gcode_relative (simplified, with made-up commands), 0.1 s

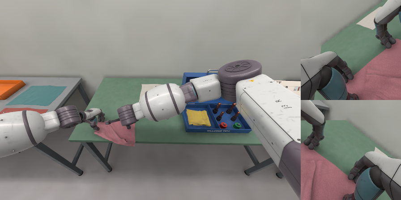R 631 141 21, 0 0 -100, 99 16 0, 41, tips 21 27 153, 30 89 155, 6 89 154. L 621 332 21, 0 1 -100, -100 10 0, 41, tips 22 -28 154, 30 -90 155, 6 -89 154. Base. Head 0 44. Camera 196 -1 647, 72 0 -69, 0 -100 0

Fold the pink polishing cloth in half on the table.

T1 G91 G1 X-0.1 Y0.2 Z0.3 A0.0 B0.0 C0.0 S39.2
T1 M100 (thumb) 0.0 1.5 -0.3
T1 M100 (index) -0.2 -1.3 0.2
T1 M100 (middle) 0.0 -2.2 -0.1
T2 G91 G1 X0.0 Y0.0 Z0.0 A0.0 B0.0 C0.0 S39.7
T2 M100 (thumb) -0.5 -3.0 0.5
T2 M100 (index) 0.1 1.9 0.0
